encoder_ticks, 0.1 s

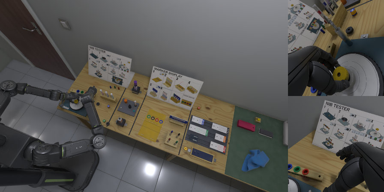R joints 46 45 -38 107 -124 69 -127, 571 -156 220, 0 47 -88, 100 -1 0, 81, tips 13 -10 103, 18 89 104, 3 90 105, -11 90 102, -24 88 86. L joints 80 26 -108 98 46 -42 54, 515 -5 62, -1 0 -100, -77 64 1, 25, tips 19 -19 105, 19 -58 105, 5 -55 104, -8 -34 48, -18 -34 43. Torso joints 750. Base. Camera 164 -775 1382, 41 16 -90, 36 -93 0
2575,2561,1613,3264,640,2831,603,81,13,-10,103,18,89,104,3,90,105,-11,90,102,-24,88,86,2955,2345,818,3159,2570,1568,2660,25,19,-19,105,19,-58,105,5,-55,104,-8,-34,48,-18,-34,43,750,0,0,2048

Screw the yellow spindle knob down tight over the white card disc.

2575,2562,1613,3264,640,2831,603,81,13,-10,103,18,89,104,3,90,105,-11,90,102,-24,88,86,2935,2341,841,3172,2524,1508,2738,11,11,-48,94,18,-44,101,5,-46,100,-8,-34,48,-18,-35,43,750,0,0,2048
